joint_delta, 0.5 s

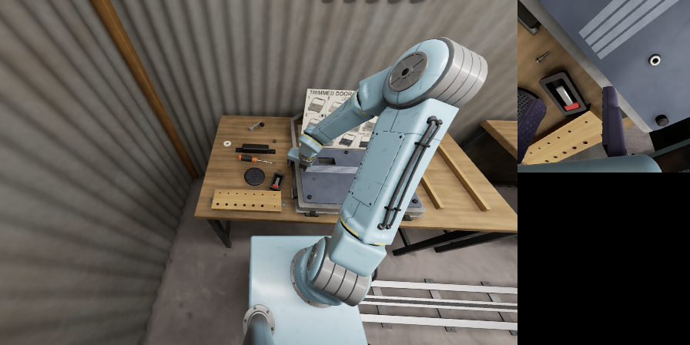R joints 26 34 33 129 -64 30 -106, 464 -14 127, 10 -6 -99, -47 -88 0, 64. Torso joints 564. Base. Head 0 55. Camera 11 184 741, 57 0 -82, 0 -100 0

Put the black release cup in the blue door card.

R440598532429514556428500
